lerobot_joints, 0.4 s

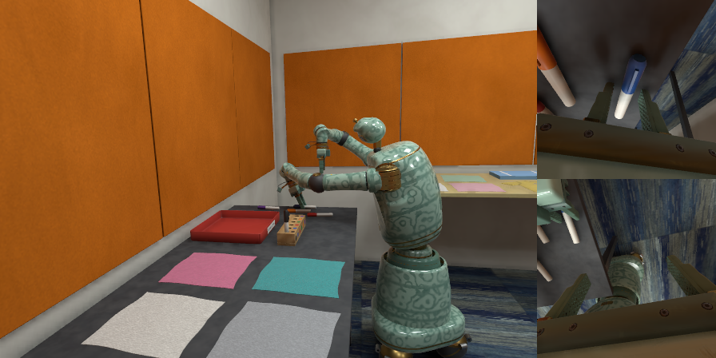R joints 145 43 -93 114 -100 120 -148, 465 -168 193, 0 0 -100, 0 -100 0, 110. L joints 105 -7 -77 50 151 -142 111, 560 -37 15, -39 3 -92, -8 -100 1, 36. Torso joints 117. Base. Camera 297 1824 493, 23 -96 -17, -97 -23 -5
{"right_j1.pos": 145.1, "right_j2.pos": 42.7, "right_j3.pos": -93.5, "right_j4.pos": 114.2, "right_j5.pos": -100.3, "right_j6.pos": 120.5, "right_j7.pos": -148.4, "right_grip.pos": 100, "left_j1.pos": 104.6, "left_j2.pos": -6.6, "left_j3.pos": -77.0, "left_j4.pos": 50.5, "left_j5.pos": 150.8, "left_j6.pos": -142.2, "left_j7.pos": 110.9, "left_grip.pos": 33, "t1.pos": 117.1, "forward.pos": 0.0, "left.pos": 0.0, "turn_left.pos": 0.0}

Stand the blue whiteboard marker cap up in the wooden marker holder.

{"right_j1.pos": 145.1, "right_j2.pos": 42.7, "right_j3.pos": -93.5, "right_j4.pos": 114.2, "right_j5.pos": -100.3, "right_j6.pos": 120.5, "right_j7.pos": -148.3, "right_grip.pos": 100, "left_j1.pos": 104.8, "left_j2.pos": -6.8, "left_j3.pos": -77.0, "left_j4.pos": 50.1, "left_j5.pos": 151.0, "left_j6.pos": -142.3, "left_j7.pos": 110.9, "left_grip.pos": 0, "t1.pos": 117.1, "forward.pos": 0.0, "left.pos": 0.0, "turn_left.pos": 0.0}
